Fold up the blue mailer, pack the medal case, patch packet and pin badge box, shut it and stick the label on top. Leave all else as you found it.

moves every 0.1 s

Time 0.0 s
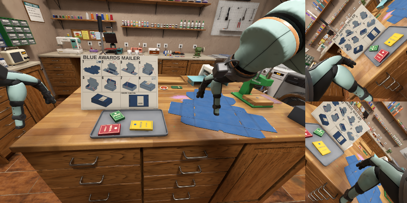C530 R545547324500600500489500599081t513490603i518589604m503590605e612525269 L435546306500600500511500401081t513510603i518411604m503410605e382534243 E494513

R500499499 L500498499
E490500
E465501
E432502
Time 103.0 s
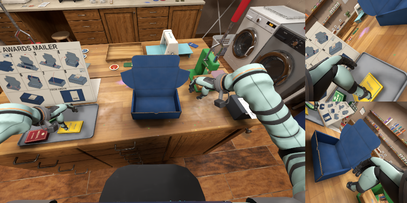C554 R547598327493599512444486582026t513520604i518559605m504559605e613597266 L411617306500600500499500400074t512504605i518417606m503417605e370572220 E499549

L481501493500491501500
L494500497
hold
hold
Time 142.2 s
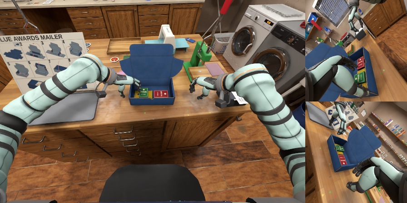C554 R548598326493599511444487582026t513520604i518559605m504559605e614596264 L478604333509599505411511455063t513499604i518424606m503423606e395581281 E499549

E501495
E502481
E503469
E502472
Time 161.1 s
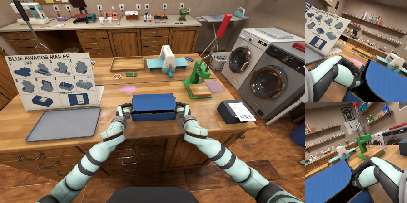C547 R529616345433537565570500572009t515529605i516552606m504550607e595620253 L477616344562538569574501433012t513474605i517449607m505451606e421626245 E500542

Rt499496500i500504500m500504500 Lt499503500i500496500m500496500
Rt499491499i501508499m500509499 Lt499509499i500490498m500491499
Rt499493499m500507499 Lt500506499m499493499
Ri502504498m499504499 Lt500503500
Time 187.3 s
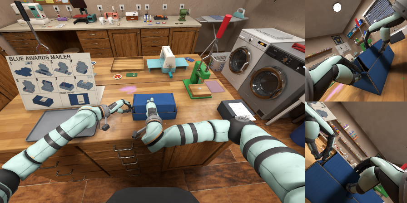C547 R499614340497576565497435576037t512516604i518565605m503565605e576590297 L472621343555579526454555430000t513461603i519448607m503457605e393604259 E500542

R501502499481500500500t500499500m500497500
R501503498482500499500i500497500
R501506498484500499500i500497500m500497500
R501509498486500500500e500498501
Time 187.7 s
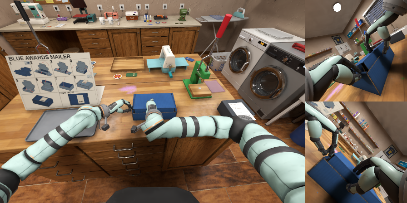C547 R499616338498590544496456590037t512515604i518564606m503565605e576589297 L472621343555579526454555430000t513461603i519448607m503457605e393604259 E500542

R501512499489500500500
R501512499492500500500m501496500
R501507500495500500500
hold
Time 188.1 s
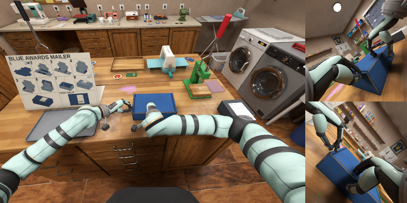C547 R499620337498594534496466594035t512515604i518562605m504563605e576589297 L472621343555580526454555430000t513461603i519448607m503457605e393604259 E500542

R501500501i500501500
hold
Ri500502500
Ri500501500m500498499
hold
Rm500499499e498513493
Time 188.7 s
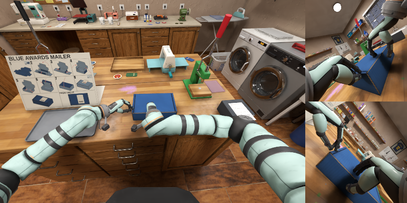C547 R499620337498594534496466594035t512515604i518563606m504562605e576589297 L472621343555580526454555430000t513461603i519448607m503457605e393604259 E500542

Re497526485
Rm500501501e495529481
R501490500t501505500i500494500m500496501e494522486 L503499502t500501500i498510497m500499500
R502469500 L504478503t500508502i499503498m500493501
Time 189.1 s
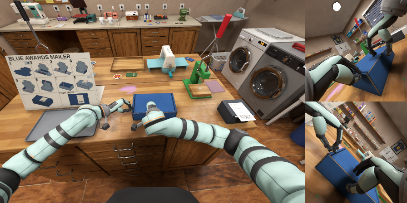C547 R499617337498594533496467594032t512516604i518561606m504561605e574600290 L473619343554580526454553429000t513462603i518453606m503457605e393603259 E500542

R512461499501500501500t500505500 L504459504498499503500t499518502i500492499m500485501
R531471493502499502500 L501453504496497507500t500520502i500489500m500487500
R546484489503498503500t501509498i500494498m500497499e547494488 L499462505493495511500i500487500m500487500
R552493488503498504500t500501500i500499500m500499500e557490483 L498473507492494513500t500508500
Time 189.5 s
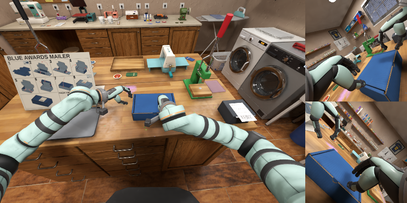C547 R514606334494593536495463593020t513523604i518555605m504557605e585599287 L472602345542588522452542423028t513481605i518441605m503441605e392595267 E500542

R553498489502498504500i500501500e560487477 L497482509491493514500
R553499491502498503500m500501500e560483471 L495487511490493515500
R552499492502498503500e559476465 L494487511491493515500
R552498495502499504500e555470461 L494487510491492515500
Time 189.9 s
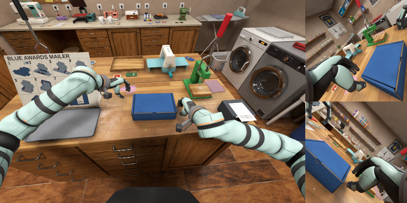C547 R536606331487591539494460591024t513521604i518557605m504557605e611591274 L469597350520597512455520413032t513483605i518438605m503438606e393582279 E500542

R552498497502499504500e549470455 L495487510491492515500
R553498497502498504500e543467450 L496487510491493515500
R554498494502498504500 L496489508493495512500
R554498489502498503500 L498494503496497506500
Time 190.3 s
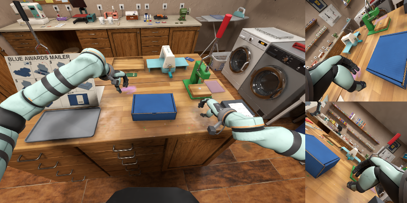C547 R560605329481589542495457590024t513521604i518558605m504557605e631576253 L466593354500600501461501408032t513483605i518438605m503438606e399571289 E500542

R551497484502498503500
R548497482503498504500
R546497483503498504500
R543498487502498504500
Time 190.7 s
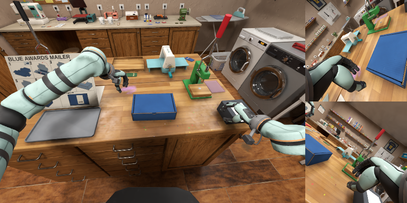C547 R581604323474586544494453588024t513521604i518558605m504558605e638552232 L466593354500600500461500408032t513483605i518438605m503438606e400570290 E500542

R541500490501498503500
R546499491501498503500
R552498491502499504500
R553497489503499504500
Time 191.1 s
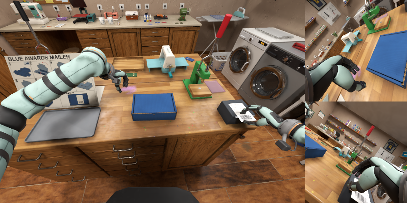C547 R602604319468583545493451587024t513521604i518558605m504558605e637551216 L466593354500600500461500408032t513483605i518438605m503438606e400570290 E500542

R552497489503499504500
R552498489502499504500e497520482
R547498490502499503500
R527499494501499502500
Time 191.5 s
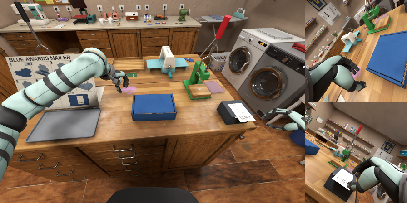C547 R623604316463580547494447585024t513521604i518558605m504558605e636559207 L466594355500600500461500408032t513483605i518438605m503438606e400570291 E500542

R508499498
hold
hold
hold
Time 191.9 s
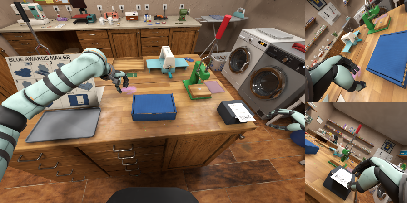C547 R624604315462580547494447585024t513521604i518558605m504558605e636560207 L466594355500600500461500408032t513483605i518438605m503438606e400570290 E500542

hold
R498498499 L498499499
R497498499
L498499499
hold
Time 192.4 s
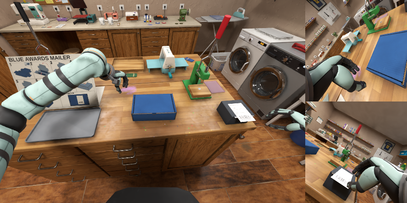C547 R624604315462580547494447585024t513521604i518558605m504558605e636560207 L466594355500600500461500408032t513483605i518438605m503438606e399570290 E500542

hold
E499499
L499499499 E485497
E457493
E423489
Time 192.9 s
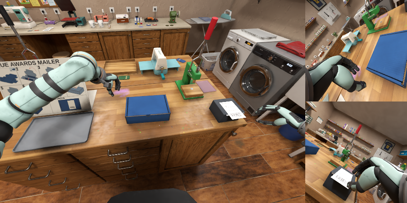C546 R614604327458580543485447584024t513521604i518558605m504558605e637560220 L453595350500600500471500404032t513483605i518438605m503438606e393571279 E494541

E395484
E378482
E378481
E394484
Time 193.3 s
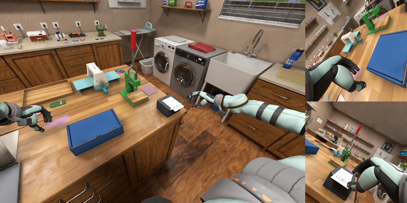C540 R550606368442580516446447566024t513521604i518558605m504558605e622562286 L398597309500600500522500402032t513483605i518438605m503438606e381573218 E465537

E424488
hold
hold
hold
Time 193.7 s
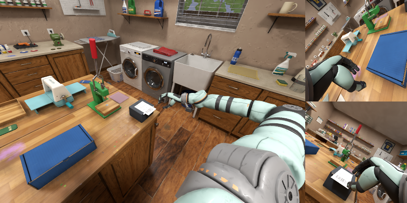C538 R521607375440580505434447554024t513521604i518558605m504558605e608563309 L384598287500600500541500409032t513483605i518438605m503438606e385574194 E453535

hold
hold
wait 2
R500505499505500506500
R499512499510500512500
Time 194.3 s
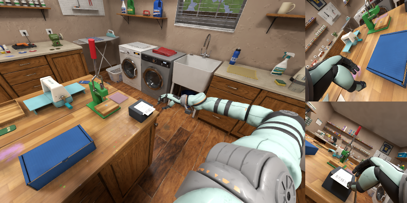C538 R520609375435576508437441551024t513521604i518558605m504558605e608568308 L384598286500600500541500409032t513483605i518438605m503438606e386574194 E453535

R498514499511499514500
R498515500511499514500
R498515500511499514500
R497515499511499514500
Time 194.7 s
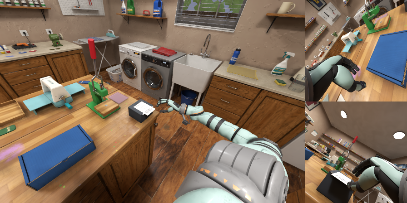C538 R518616376420558519452421538024t513521604i518558605m504558605e603594300 L384598286500600500541500409032t513483605i518438605m503438606e385574194 E453535

R497515500511499514500
R495515500511499514500 L500499498
R488513503510499513500
R482510505509500511500
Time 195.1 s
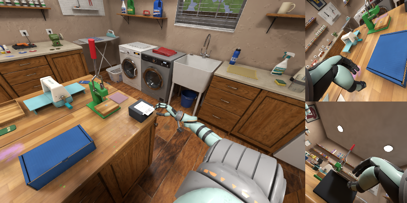C538 R514622377410536525469408523024t513521604i518558605m504558605e590612298 L384598286500600500541500409032t513483605i518438605m503438606e385574194 E453535

R484504503505500507500
R490500501502500502500
R493498501
R494498501
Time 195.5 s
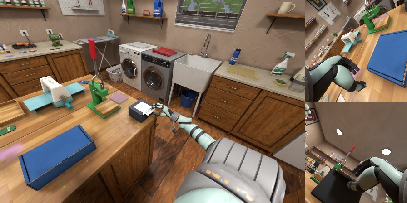C538 R509623379409532526473406520024t513521604i518558605m504558605e584616300 L384598286500600500541500409032t513483605i518438605m503438606e385574194 E453535

R497498500
R499498499
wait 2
Rt500504500i500498500m500498500
Rt500506500i500495500m500495500
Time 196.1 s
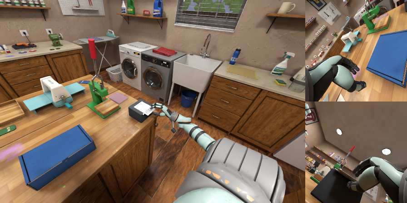C538 R509623379409532526473406520023t513521604i518557605m504557605e583616300 L384598286500600500541500409032t513483605i518438605m503438606e385574194 E453535

hold
Rt500505500i500495500m500495500
Rt500504500i500495500m500495500
Rt500504500i500495500m500495500
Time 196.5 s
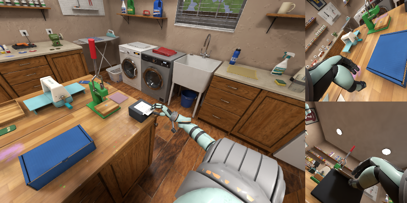C538 R509623379409532526473406520011t513528605i518551605m504551605e583616300 L384598286500600500541500409032t513483605i518438605m503438606e385574194 E453535

Rt500504500i500495500m500495500
Rt500505500i500495500m500495500
Rt500505500i500495500m500495500
Rt500505500i500495500m500495500
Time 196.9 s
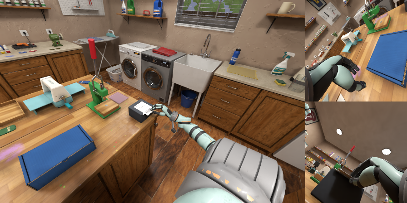C538 R509623379409532526473406520001t513532605i518546606m504546605e583616300 L384598286500600500541500409032t513483605i518438605m503438606e385574194 E453535

Rt500502500i500498500m500499500
Rt500505497i500497498m500498498
R499498499t501509496i499496497
R500495499m500497498
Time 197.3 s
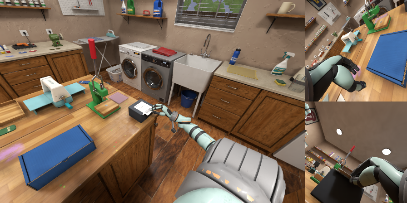C538 R509623379409532526473406520000t513533604i518544605m504545605e583616300 L384598286500600500541500409032t513483605i518438605m503438606e385574194 E453535

R500491499i499495499m500496499
R501489499i500495499
R502488498t501507498
R503482498i500495498
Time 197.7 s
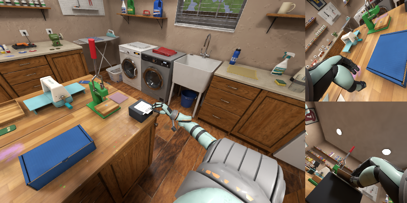C538 R509619379409532526473406520000t513535604i518543605m504543605e585615300 L384598286500600500541500409032t513483605i518438605m503438606e386574194 E453535

R504477498
R504475497t500503499i500497498m500500499
R505474497e509496499
R506474497501500501500e508497499
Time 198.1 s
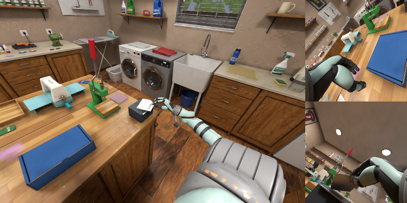C538 R511609378409532526473406521000t513536604i518544605m504543604e589611300 L384597286500600500541500409032t513483605i518438605m503438606e385574194 E453535

R507476497501500502500i499496499m500499500e508494499
R507475496501500502500
R507477496502500502500
R504486497
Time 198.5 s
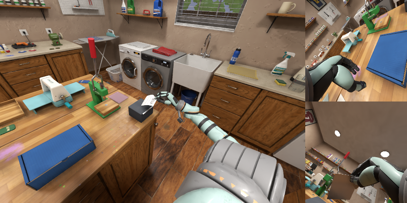C538 R514598377408530527475405519000t513535604i517543605m504543605e593608299 L384597286500600500541500409032t513483605i518438605m503438606e385573194 E453535

R502494498
R500498499
hold
hold
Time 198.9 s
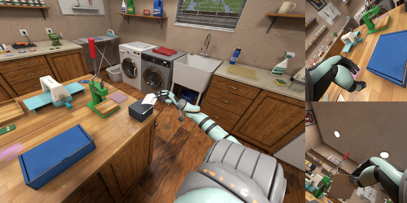C538 R514597377408529527475405519000t512535604i517543605m504543605e594608299 L384597286500600500541500409032t513483605i518438605m503438606e385573194 E453535

hold
R484498488
R467499477
R461498474500501499500
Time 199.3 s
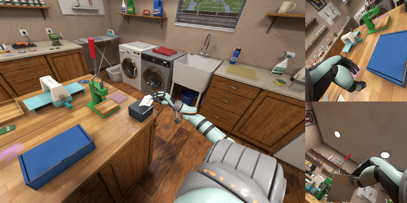C538 R507598372408529527475405519000t512535604i517543605m504543605e592610297 L384597286500600500541500409032t513483605i518438605m503438606e385573194 E453535

R460498474t501505499i500495498
R461498473
R462498474500501499500t501506498
R461498474i499495498
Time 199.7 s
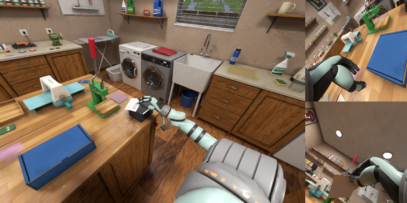C538 R489598362409530528474405519000t513535604i518543605m504543605e587615296 L384597286500600500541500409032t513483605i518438605m503438606e385573194 E453535

R461498474500500499500i499494498m500498499
R461498474499500499500
R462499474
R462499474500500499500
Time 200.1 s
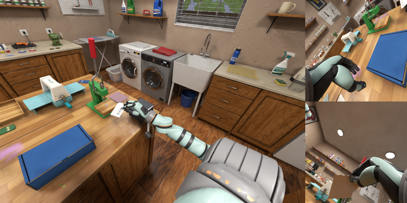C538 R472598350410532529474406521000t512535604i518543605m503543605e579620298 L384597286500600500541500409032t513483605i518438605m503438606e386573194 E453535

R461498474500501499500
R461498474500501499500
R462499474
R462499474500500499500
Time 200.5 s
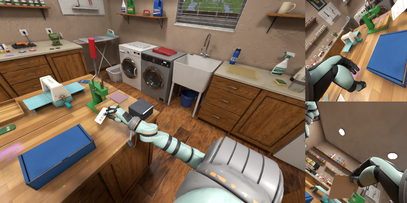C538 R455598339410533530473406521000t512535604i518543605m503543604e567625299 L384597286500600500541500409032t513483605i518438605m503438606e386573194 E453535

R461499474e467509504
R461499474500500499500e465508503
R462498475e463508498
R462498475499500499500
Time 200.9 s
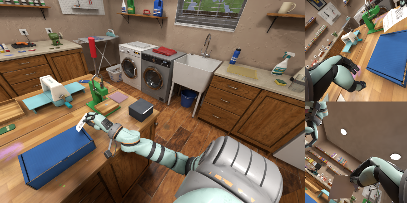C538 R437598328411533530472406521000t512535604i518543605m503543604e551629298 L384597286500600500541500409032t513483605i518438605m503438606e386573194 E453535

R462499474499501499500
R462499474500501499500
R465498476500500499500
R479498485t502507498m500499500
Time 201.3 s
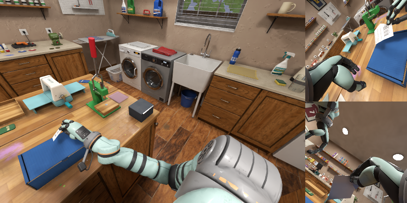C538 R421598318412535531471407522000t512535604i518543605m503543604e534632291 L384597286500600500541500409032t513483605i518438605m503438606e386573194 E453535

hold
hold
hold
hold
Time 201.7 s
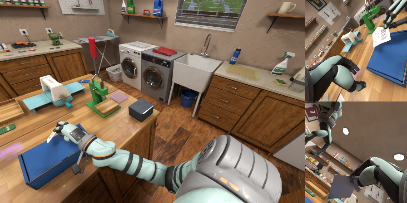C538 R419598316412535531471407522000t512535604i518543605m503543605e532631290 L384597286500600500541500409032t513483605i518438605m503438606e386573194 E453535

hold
R501499500
R502499501
R502499501
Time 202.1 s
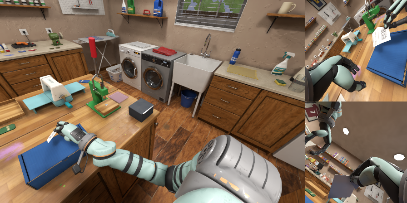C538 R419598317412535531471407522000t512535604i518543605m503543605e533632290 L384597286500600500541500409032t513483605i518438605m503438606e386573194 E453535

hold
hold
E502501
E518503
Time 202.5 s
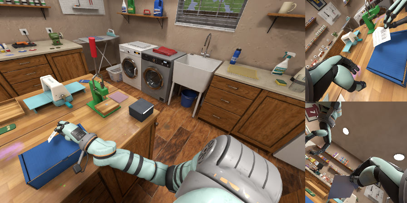C538 R420598317412535532471407523000t512535604i518543605m503543605e533631290 L385597287500600500540500408032t513483605i518438605m503438606e386573195 E454535

E546507
E580511
E608515
E622517
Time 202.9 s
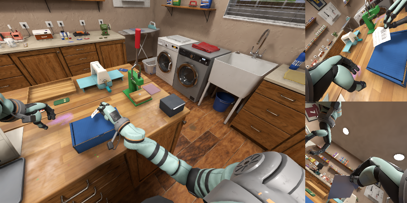C542 R457596341428535560481407531000t512535604i518543605m503543605e553630276 L413595324500600500506500400032t513483605i518438605m503438606e382572237 E474538

E619517
E601514
E569509
hold
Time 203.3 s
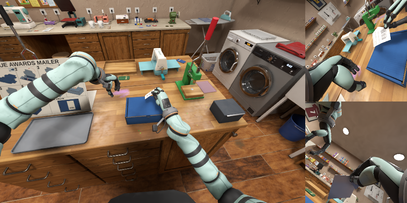C546 R507595350459535584495407536000t512535604i518543605m503543605e570628252 L461594352500600500465500406032t513483605i518438605m503438606e397570285 E498541

hold
hold
Rt502506498i500495498
Rt502505498i500494497
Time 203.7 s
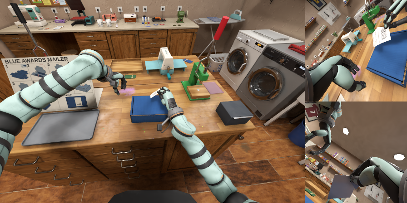C546 R510595350461535585496407537000t513535604i518543605m503543605e570628250 L464594353500600500463500407032t513483605i518438605m503438606e399570288 E499541

Rt502504498i500495497
Rt502505498i499494497
Re509497506
Re520492513
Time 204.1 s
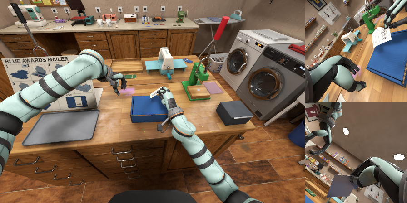C546 R511595350461535585496407537000t513535604i518543605m503542605e572628251 L464594353500600500463500407032t513483605i518438605m503438606e399570288 E499541

Re526489518
Re529486521
Re529483523
R501503498499501504500e511493509 L511501502500503500500
